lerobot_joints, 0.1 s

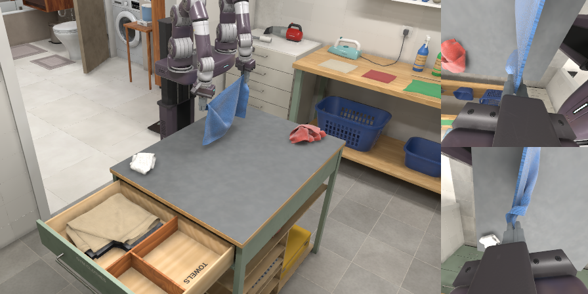R joints 25 8 36 115 1 28 -135, 293 -295 1093, -12 6 -99, 93 35 -9, 3. L joints -37 3 39 106 -12 43 -44, 299 46 1136, -5 21 -98, -100 0 6, 7. Torso joints 885. Base. Camera 1362 -1584 1911, -51 69 -52, 79 61 4
{"right_j1.pos": 24.6, "right_j2.pos": 7.7, "right_j3.pos": 36.3, "right_j4.pos": 115.3, "right_j5.pos": 0.8, "right_j6.pos": 28.3, "right_j7.pos": -135.4, "right_grip.pos": 4, "left_j1.pos": -37.1, "left_j2.pos": 3.0, "left_j3.pos": 38.5, "left_j4.pos": 105.9, "left_j5.pos": -11.6, "left_j6.pos": 43.2, "left_j7.pos": -43.9, "left_grip.pos": 8, "t1.pos": 885.2, "forward.pos": 0.0, "left.pos": 0.0, "turn_left.pos": 0.0}

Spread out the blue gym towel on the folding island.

{"right_j1.pos": 26.3, "right_j2.pos": 6.9, "right_j3.pos": 36.7, "right_j4.pos": 116.7, "right_j5.pos": -0.3, "right_j6.pos": 28.2, "right_j7.pos": -136.1, "right_grip.pos": 0, "left_j1.pos": -38.5, "left_j2.pos": 2.4, "left_j3.pos": 38.6, "left_j4.pos": 106.9, "left_j5.pos": -10.0, "left_j6.pos": 43.5, "left_j7.pos": -43.5, "left_grip.pos": 0, "t1.pos": 885.2, "forward.pos": 0.0, "left.pos": 0.0, "turn_left.pos": 0.0}
